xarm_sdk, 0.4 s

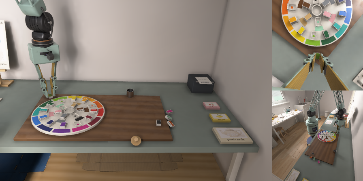R 614 226 42, 0 0 -100, -94 34 0, 18. Base. Camera 68 -699 566, 72 53 -45, 61 -79 5
arm.set_servo_cartesian([614.5, 225.9, 41.8, 179.9, 0.1, -109.7])
arm.set_gripper_position(89)
base.move(0.0, 0.0, 0.0)

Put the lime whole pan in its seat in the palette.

arm.set_servo_cartesian([614.3, 224.4, 53.3, 180.0, 0.2, -109.7])
arm.set_gripper_position(61)
base.move(-0.1, 0.2, 0.0)
